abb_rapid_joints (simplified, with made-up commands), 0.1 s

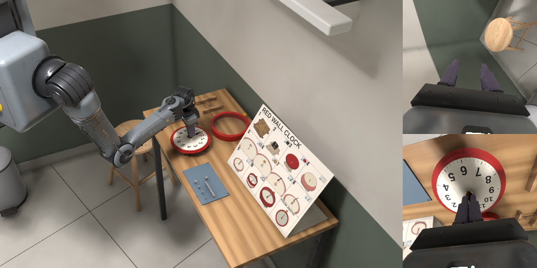R joints 11 4 8 88 -8 -92 32, 517 -331 74, 11 -7 -99, 54 84 0, 7. L joints -33 -4 -3 123 6 -35 72, 416 227 129, 82 2 -57, -57 20 -80, 50. Torso joints 587. Base. Camera -573 -1083 1279, 62 40 -68, 54 -84 0
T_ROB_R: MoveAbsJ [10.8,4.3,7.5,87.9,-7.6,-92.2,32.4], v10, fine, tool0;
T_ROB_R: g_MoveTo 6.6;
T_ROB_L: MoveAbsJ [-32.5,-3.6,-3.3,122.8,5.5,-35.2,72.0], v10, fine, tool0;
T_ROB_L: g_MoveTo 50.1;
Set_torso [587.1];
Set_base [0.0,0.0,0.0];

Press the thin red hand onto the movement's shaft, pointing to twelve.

T_ROB_R: MoveAbsJ [10.7,4.5,7.3,86.8,-7.5,-91.0,32.5], v50, fine, tool0;
T_ROB_R: g_MoveTo 0.0;
T_ROB_L: MoveAbsJ [-32.5,-3.6,-3.2,122.9,5.5,-35.2,72.1], v10, fine, tool0;
Set_base [0.0,0.1,0.0];
